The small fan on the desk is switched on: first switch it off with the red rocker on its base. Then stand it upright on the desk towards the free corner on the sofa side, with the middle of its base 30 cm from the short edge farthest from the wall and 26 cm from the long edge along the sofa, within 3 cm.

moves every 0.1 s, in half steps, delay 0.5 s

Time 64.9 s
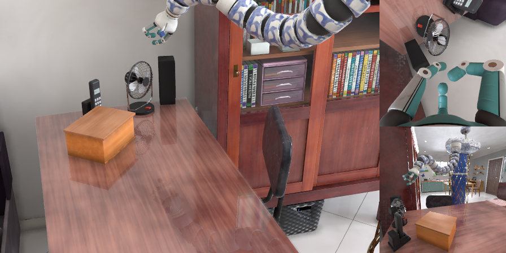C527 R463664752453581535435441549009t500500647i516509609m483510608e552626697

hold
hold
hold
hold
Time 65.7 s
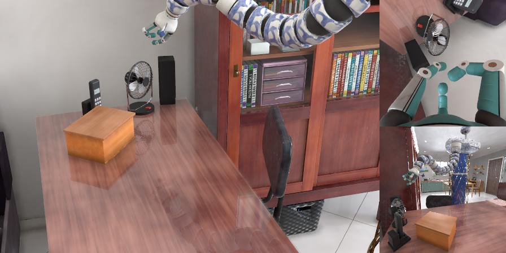C527 R463664752453581535435441549009t500500647i516509609m483510608e552626697

hold
hold
hold
hold
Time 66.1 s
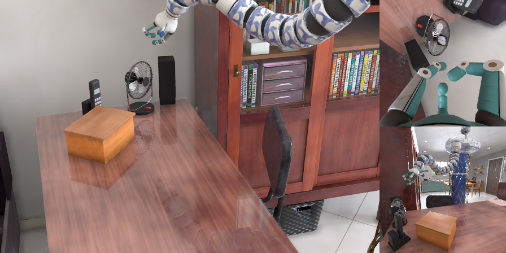C527 R463664752453581535435441549009t500500647i516509609m483510608e552626697

hold
hold
hold
hold
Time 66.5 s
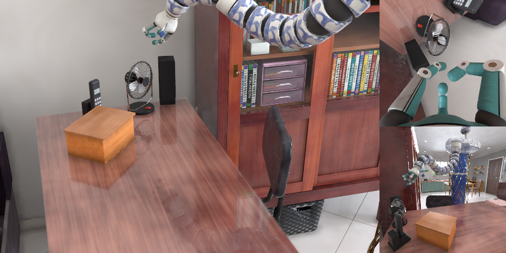C527 R463664752453581535435441549009t500500647i516509609m483510608e552626697

hold
hold
hold
hold
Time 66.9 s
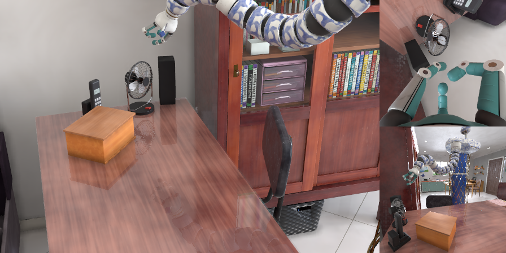C527 R463664752453581535435441549009t500500647i516509609m483510608e552626697

R504502498
R504512498e498514501
R504524498
R503536496e500538500
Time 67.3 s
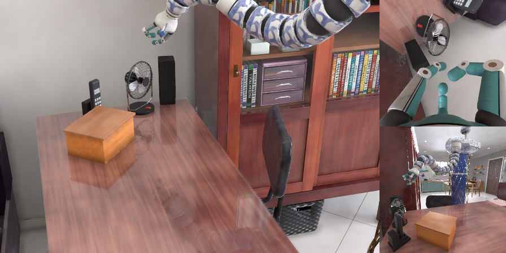C527 R463664752453581535435441549009t500500647i516509609m483510608e552626697

R501546497e499550498
R504554498e497556499
R502550499e500550500
R503540501e499540503
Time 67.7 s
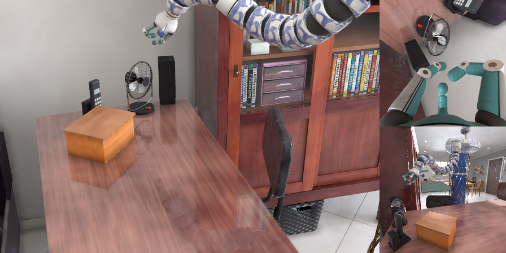C527 R463664752453581535435441549009t500500647i516509609m483510608e552627697

R502534499e500534504
R503532496e502534504
R503536496e502538504
R503540496e499540503
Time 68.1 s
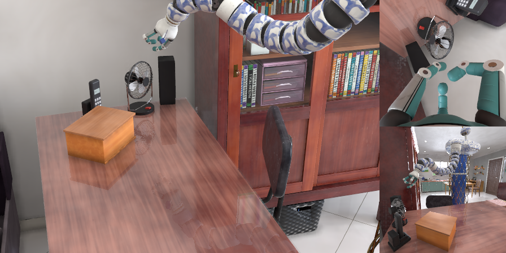C527 R463670752453581535435441549009t500500647i516509609m483510608e552634696

R502536499e501538502
R502536499e500536504
R502538499e502540504
R502544499e500546504
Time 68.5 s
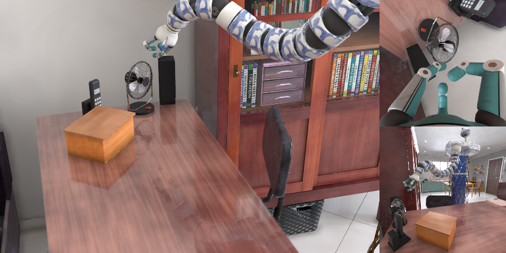C527 R463678752453581535435441549009t500500647i516509609m483510608e552640696

R503550501e499552503
R504542498e499546503
R504538498e499542503
R503536496e502538504
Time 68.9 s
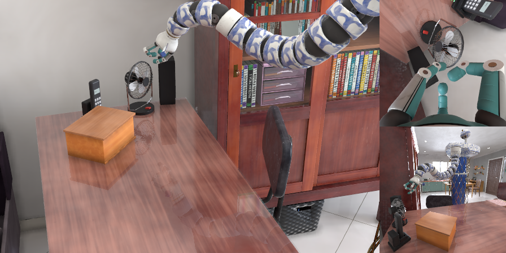C527 R463684752453581535436441549009t500500647i516509609m483510608e552646696

R501538497e500540504
R502546499e498546501
R502552499e499554503
R503552501e501554502
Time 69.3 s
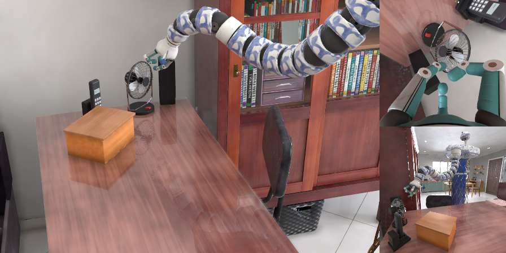C527 R463691752453581535435441549009t500500647i516509609m483510608e552653696

R502546499e499550503
R503548501e499550503
R502542499e501544502
R504540498e498540501
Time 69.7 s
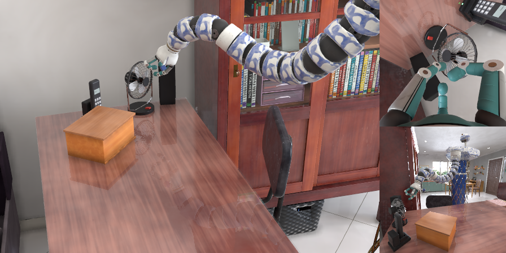C527 R462698751453581535435441549009t500500647i516509609m483510608e552660696

R503534496e498536501
R503542496e501544502
R502552499e500552500
R502558499e498560501
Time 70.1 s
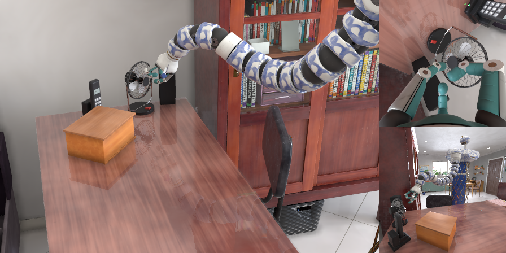C527 R463706752453581535435441549009t500500647i516509609m483510608e552668696

R501562497e498564501
R502552499e500558500
R502544499e498550501
R502536499e501540502
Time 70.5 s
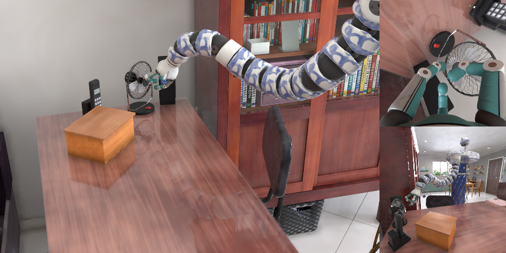C527 R463712751453581535435441549009t500500647i516509609m483510608e552674696

R502532499e502536504
R501526497e497534504
R502516499e500524504
Re500510504
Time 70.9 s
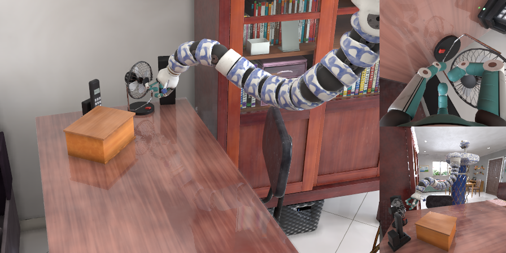C527 R463722752453581535435441549009t500500647i516509609m483510608e552684696

hold
R502498499
hold
hold
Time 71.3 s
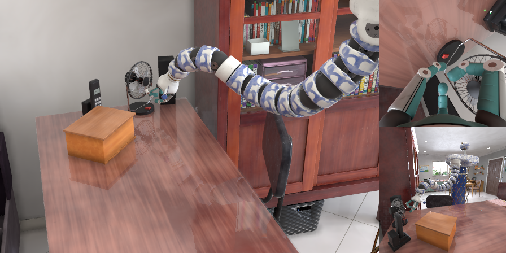C527 R462727751453581535435441549009t500500647i516509609m483510608e552690696

hold
hold
hold
hold
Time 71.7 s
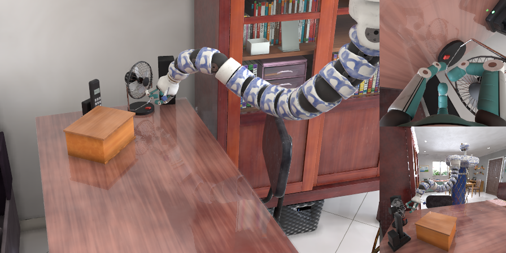C527 R463728752453581535435441549009t500500647i516509609m483510608e552691697

hold
hold
hold
hold
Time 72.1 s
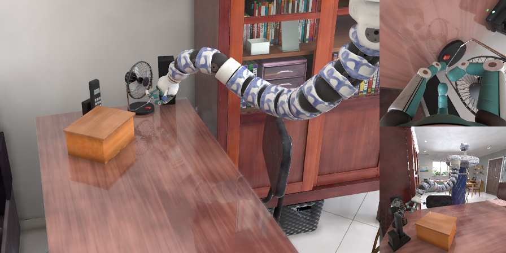C527 R463728752453581535435441549009t500500647i516509609m483510608e552691697

hold
hold
hold
hold
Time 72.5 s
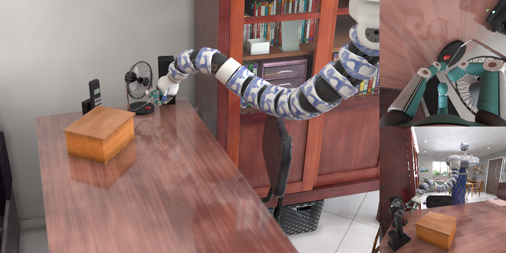C527 R463728752453581535435441549009t500500647i516509609m483510608e552691697

hold
hold
hold
hold
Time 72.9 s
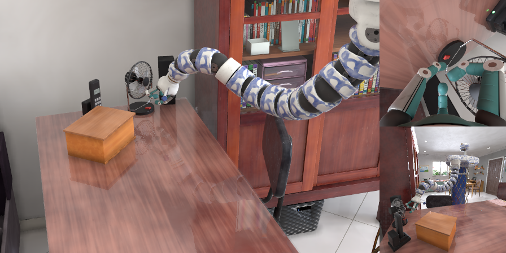C527 R463729752453581535435441549009t500500647i516509609m483510608e552691697

hold
hold
hold
hold
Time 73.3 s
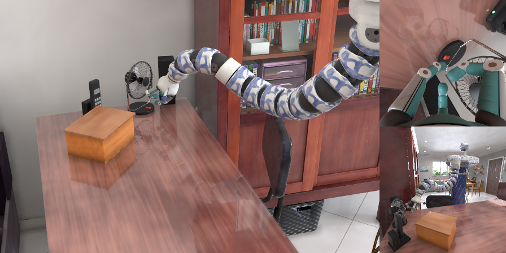C527 R463728752453581535435441549009t500500647i516509609m483510608e552691697

hold
hold
hold
hold
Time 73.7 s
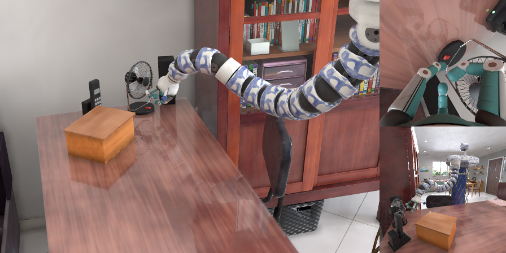C527 R463728752453581535435441549009t500500647i516509609m483510608e552691697

hold
hold
hold
hold
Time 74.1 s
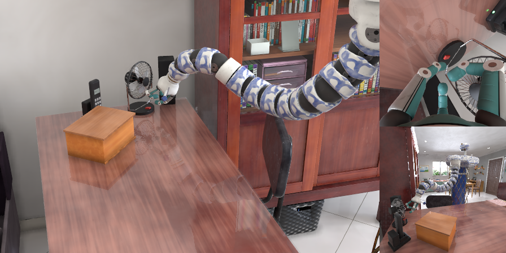C527 R463729752453581535435441549009t500500647i516509609m483510608e552691697

hold
hold
hold
hold
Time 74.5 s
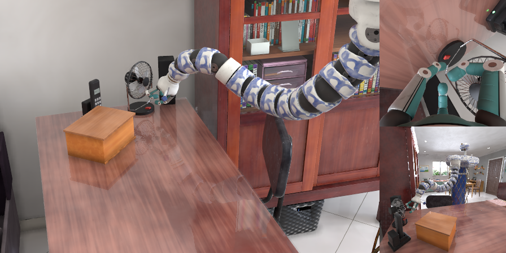C527 R463729752453581535435441549009t500500647i516509609m483510608e552691697

hold
hold
hold
hold
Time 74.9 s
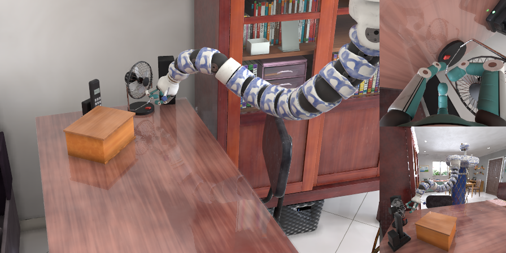C527 R463729752453581535435441549009t500500647i516509609m483510608e552691697

hold
hold
hold
hold
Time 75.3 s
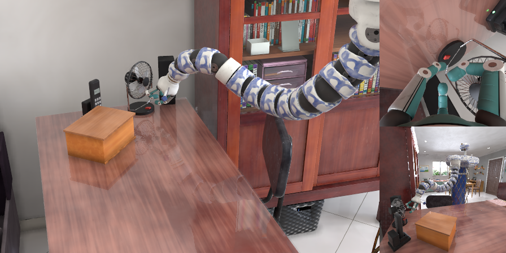C527 R463729752453581535435441549009t500500647i516509609m483510608e552691697

hold
hold
hold
hold
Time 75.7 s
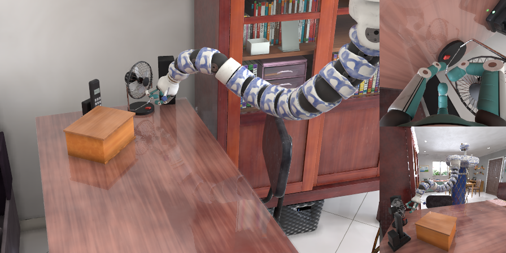C527 R463729752453581535435441549009t500500647i516509609m483510608e552691697

hold
hold
hold
hold
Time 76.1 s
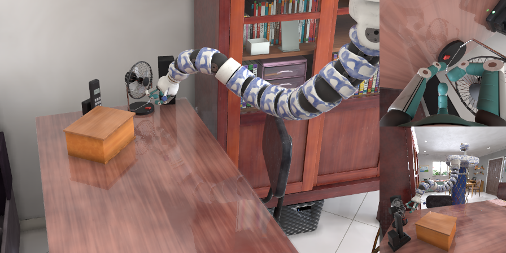C527 R463729752453581535435441549009t500500647i516509609m483510608e552691697

hold
hold
hold
hold
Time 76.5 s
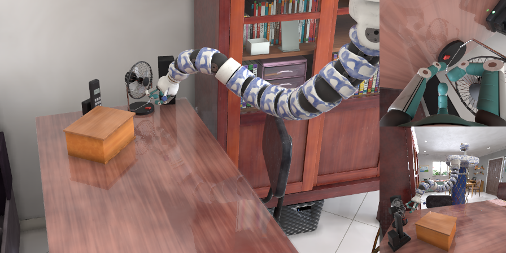C527 R463729752453581535435441549009t500500647i516509609m483510608e552691697

hold
hold
hold
hold
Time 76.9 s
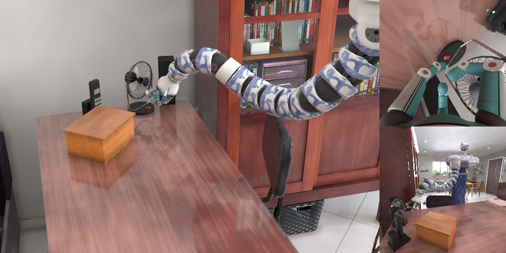C527 R463729752453581535435441549009t500500647i516509609m483510608e552691697

hold
hold
hold
hold
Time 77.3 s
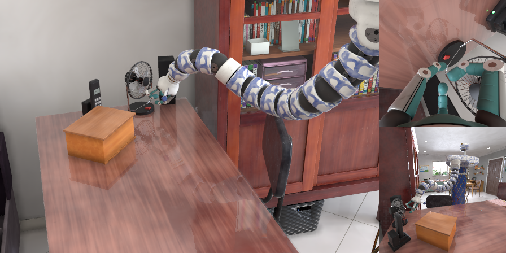C527 R463729752453581535435441549009t500500647i516509609m483510608e552691697

hold
hold
hold
hold
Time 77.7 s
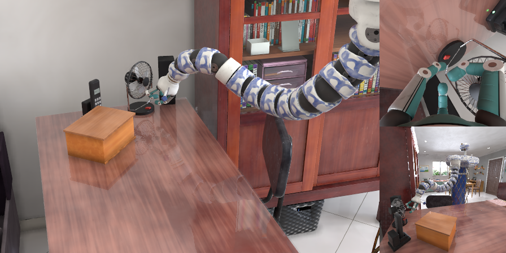C527 R463729752453581535435441549009t500500647i516509609m483510608e552691697

hold
hold
hold
hold
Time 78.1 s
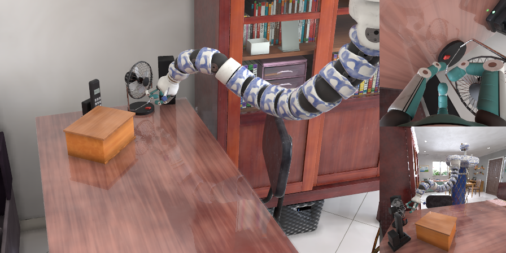C527 R463729752453581535435441549009t500500647i516509609m483510608e552691697

hold
hold
hold
hold
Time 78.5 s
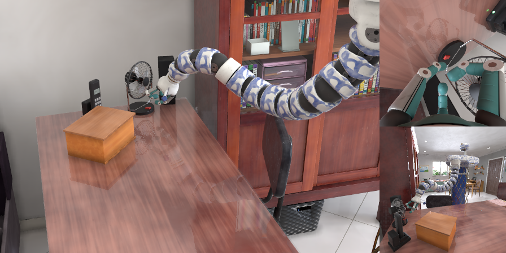C527 R463729752453581535435441549009t500500647i516509609m483510608e552691697

hold
hold
hold
hold
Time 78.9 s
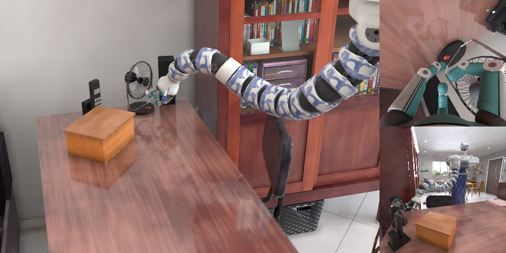C527 R463729752453581535435441549009t500500647i516509609m483510608e552691697

hold
hold
hold
hold
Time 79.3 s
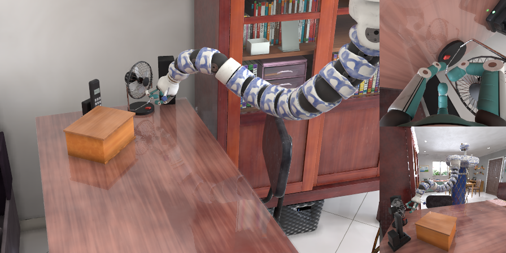C527 R463729752453581535435441549009t500500647i516509609m483510608e552691697

hold
hold
hold
hold
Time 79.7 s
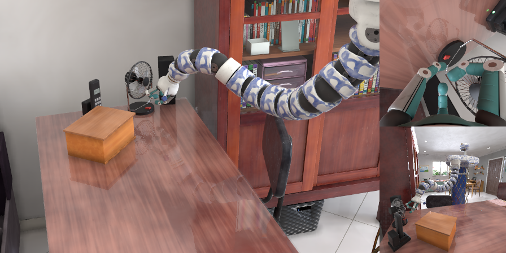C527 R463729752453581535435441549009t500500647i516509609m483510608e552691697

hold
hold
hold
R488500511
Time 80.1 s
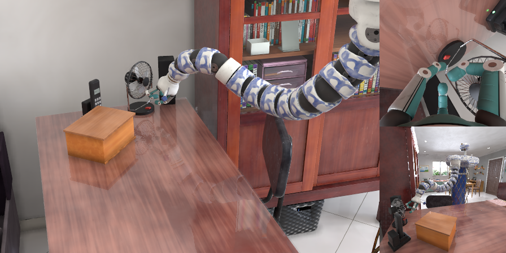C527 R463729752453581535435441549009t500500647i516509609m483510608e552691697

R473504526
R457508539
R455516542
R462520534
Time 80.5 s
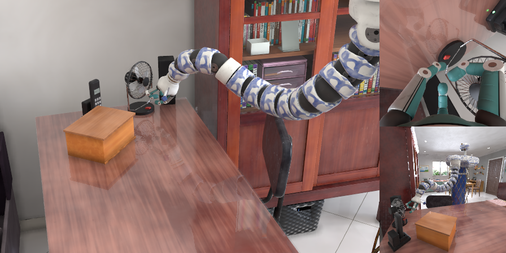C527 R463729752453581535435441549009t500500647i516509609m483510608e552691697

R474522523
R491530509
R501530502
R506528499
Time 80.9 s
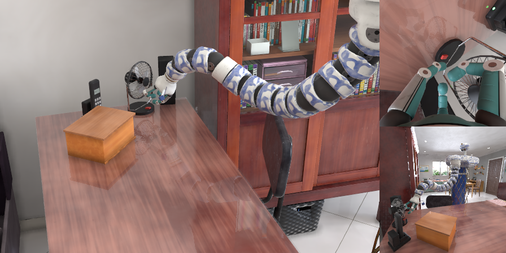C527 R459729755453581535435441549009t500500647i516509609m483510608e548689697

R507530496
R509530495
R511530494
R509526495t500496502
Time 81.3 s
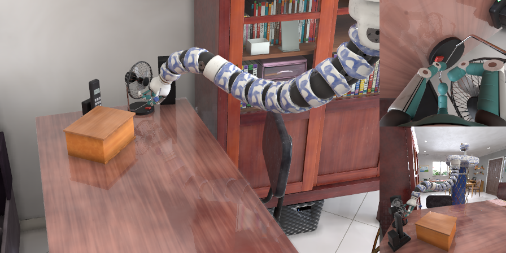C527 R454733759453581535435442549009t500500647i516509609m483510608e541687697

R505518497t500494503
hold
hold
Rt500489507
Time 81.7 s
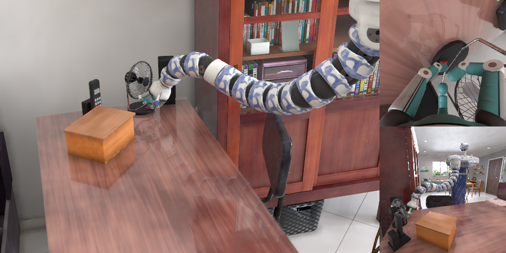C527 R454737759453581536436441549012t500504645i516509609m483510608e542689696

Rt500487508
R500504500t500486509
R504486498t500485509
R507464496
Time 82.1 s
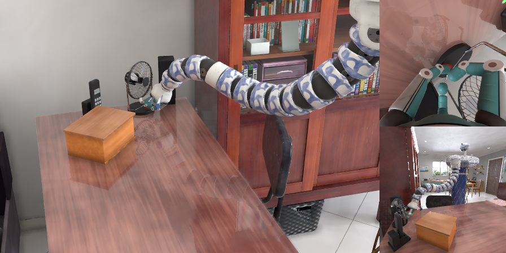C527 R455740759453581536436441548015t500509641i516509609m483510608e543691696

R520440487t500484509
R533416478t500484507
R541390467502500499500t500496502
R540370460503500496500t500506497
R524358460502500492500t500509496
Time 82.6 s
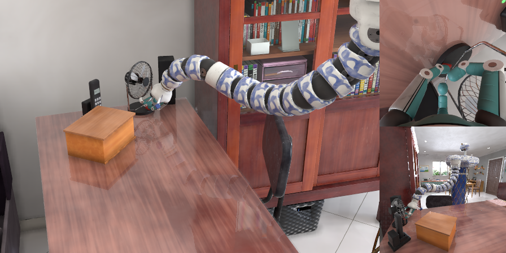C527 R455739759453580536436441548015t500508642i516509609m483510608e543691696

R505350463504498486500t500507496
R488346468505498484500
R474342473507498483500
R466352484507500483500
